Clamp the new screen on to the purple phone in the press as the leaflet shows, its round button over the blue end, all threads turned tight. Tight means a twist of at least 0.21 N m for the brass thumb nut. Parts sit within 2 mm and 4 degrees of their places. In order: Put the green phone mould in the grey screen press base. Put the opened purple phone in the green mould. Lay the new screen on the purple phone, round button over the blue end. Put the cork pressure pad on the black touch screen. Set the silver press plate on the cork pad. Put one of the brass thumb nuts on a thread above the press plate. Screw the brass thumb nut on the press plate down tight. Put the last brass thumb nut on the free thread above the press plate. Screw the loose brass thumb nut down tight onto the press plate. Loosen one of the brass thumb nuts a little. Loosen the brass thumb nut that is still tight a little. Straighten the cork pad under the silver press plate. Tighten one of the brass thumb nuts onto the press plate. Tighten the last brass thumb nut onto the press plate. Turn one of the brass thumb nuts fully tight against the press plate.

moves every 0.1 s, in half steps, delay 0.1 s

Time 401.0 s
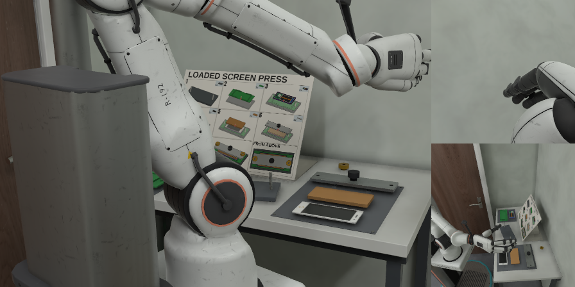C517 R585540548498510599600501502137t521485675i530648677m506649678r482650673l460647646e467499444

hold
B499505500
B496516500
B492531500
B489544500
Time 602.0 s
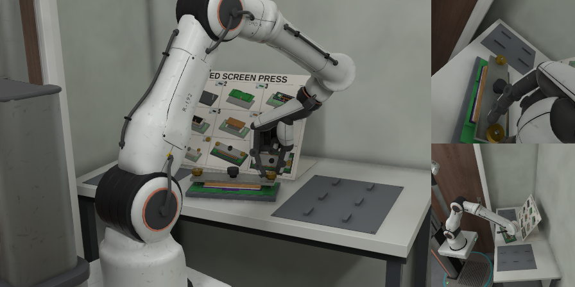C517 R533617585495600502412495547000t504551676i538580678m509563598r486558588l469557579e500516506

Rt512507499i494491496
Rt513507499i493491496
Rt515507498i493491496
Rt516508497i493491495
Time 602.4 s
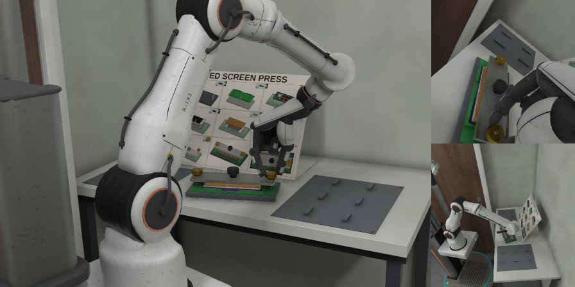C517 R533617585495600502412494547003t506549677i534582678m509563598r486558588l469557579e500516506

Rt516510497i493490496
Rt516511497i494489496
Ri495488496
R499500496500500500500t512513496
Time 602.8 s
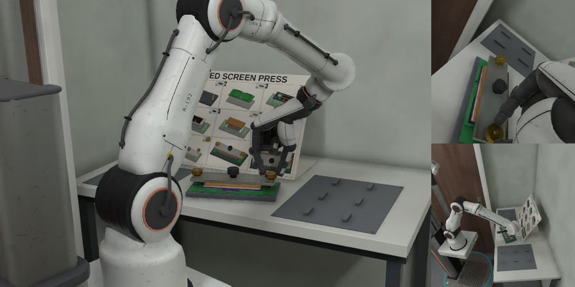C517 R533617585495600502412494547009t514545677i525586678m509563598r486558588l469557579e500516506

Rt507509497i499492497
Rt506499499i500501499
Rt506494500i500507500
hold
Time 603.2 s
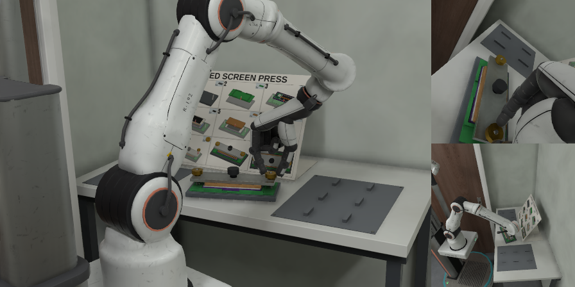C517 R533617585495600502412494547013t518541676i523588677m509563598r486558588l469557579e500516507

hold
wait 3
Rt500501500i499501500m500500503r500499502l500499501
Rr500498504l500500502
Rm500500503r500499504l500500502
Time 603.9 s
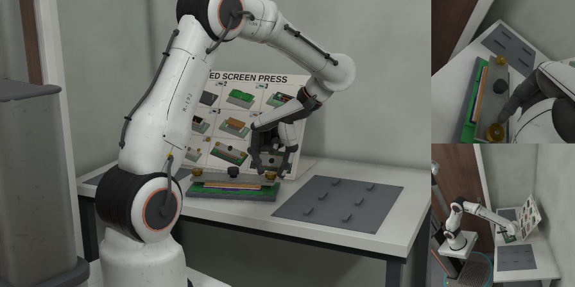C517 R533617585495600502412494547018t521539676i522593678m509563600r486558590l469557580e500516506

Rm500500503r499500503l500500502
Rm500500503l500500502
Rl501500502
Rm500499502
Rl501499501
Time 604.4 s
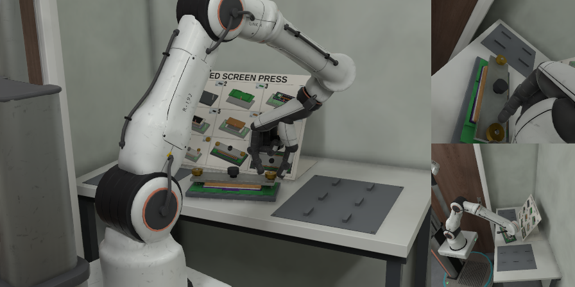C517 R533617585495600502412494547018t521540676i522593678m509562604r486557594l469557583e500516506

hold
Rl500499501
hold
hold
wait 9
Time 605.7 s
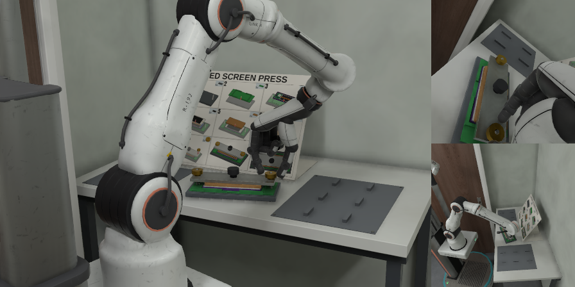C517 R533617585495600502412494547017t521540676i522593678m509562605r486557594l469556584e500516506

hold
hold
hold
hold
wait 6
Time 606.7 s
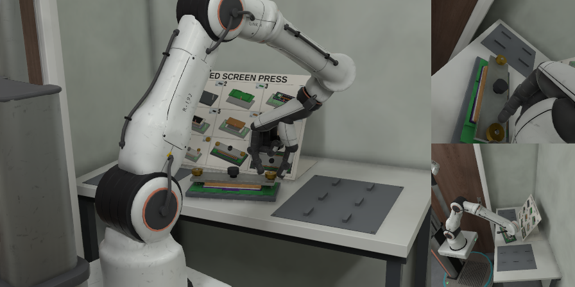C517 R533617585495600502412494547017t521540676i522593678m509562605r486557594l469556584e500516506

hold
hold
hold
hold
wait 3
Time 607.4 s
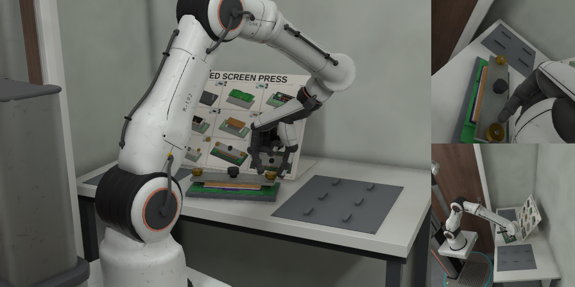C517 R533617585495600502412494547017t521540676i522593678m509562605r486557594l469556584e500516506

hold
hold
hold
hold
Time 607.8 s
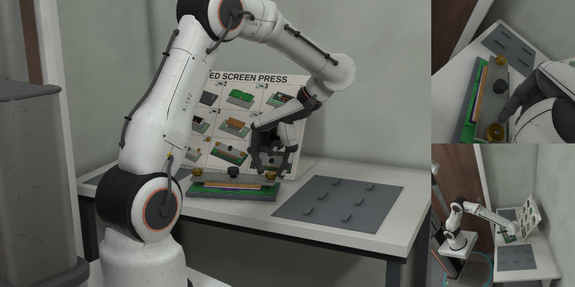C517 R533617585495600502412494547017t521539676i522593678m509562605r486557594l469556584e500516506

hold
hold
hold
hold
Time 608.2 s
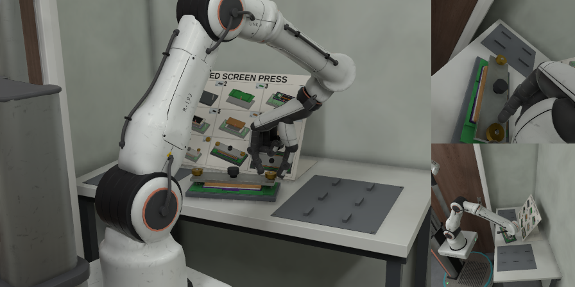C517 R533617585495600502412494547017t521540676i522593678m509562605r486557594l469556584e500516506

hold
hold
hold
hold
hold
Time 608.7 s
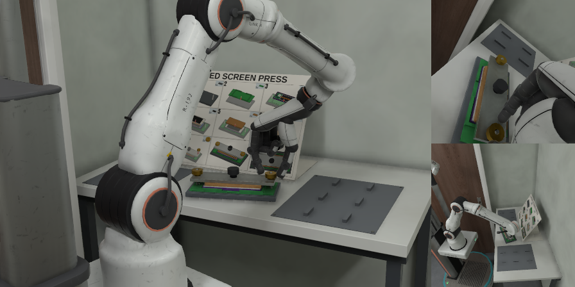C517 R533617585495600502412494547017t521540676i522593678m509562605r486557594l469556584e500516506

hold
hold
hold
hold
